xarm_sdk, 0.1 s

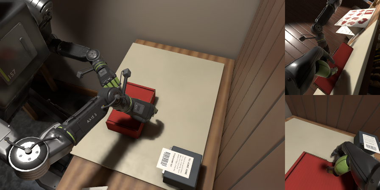R 520 105 88, -7 43 -90, 100 0 -7, 25, tips 16 19 125, 16 74 125, 6 43 73, -10 40 64, -22 40 58. L 363 138 57, 69 -32 -64, -37 61 -70, 4, tips 15 -33 124, 15 -61 126, 7 -44 75, -10 -40 66, -21 -39 60. Base. Camera 710 -359 895, -23 53 -81, 93 36 -3
right.set_servo_cartesian([519.8, 105.3, 87.5, -175.3, -25.3, 88.1])
right.set_gripper_position(219)
right.move_thumb(15.9, 18.7, 124.5)
right.move_index(15.6, 73.6, 125.4)
right.move_middle(6.2, 43.3, 72.5)
right.move_ring(-9.9, 40.5, 64.3)
right.move_little(-21.6, 39.6, 58.2)
left.set_servo_cartesian([363.4, 138.2, 57.3, -132.4, 17.5, -130.4])
left.set_gripper_position(35)
left.move_thumb(15.4, -33.3, 124.2)
left.move_index(15.4, -60.9, 125.8)
left.move_middle(6.6, -43.6, 74.7)
left.move_ring(-9.6, -40.1, 66.4)
left.move_little(-21.4, -39.1, 59.7)
base.move(0.0, 0.0, 0.0)

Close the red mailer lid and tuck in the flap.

right.set_servo_cartesian([520.1, 105.2, 86.3, -175.2, -25.3, 88.0])
right.set_gripper_position(196)
right.move_thumb(14.8, 21.7, 123.5)
right.move_index(15.6, 73.7, 125.4)
right.move_middle(6.2, 43.4, 72.2)
right.move_little(-21.1, 39.6, 58.0)
left.set_servo_cartesian([363.6, 138.4, 57.1, -132.4, 17.5, -130.4])
left.set_gripper_position(38)
left.move_thumb(15.4, -33.0, 124.6)
left.move_index(15.2, -61.0, 125.7)
left.move_middle(6.6, -43.5, 74.7)
left.move_ring(-9.6, -40.1, 66.5)
left.move_little(-21.1, -38.9, 59.6)
base.move(0.0, 0.2, 0.0)
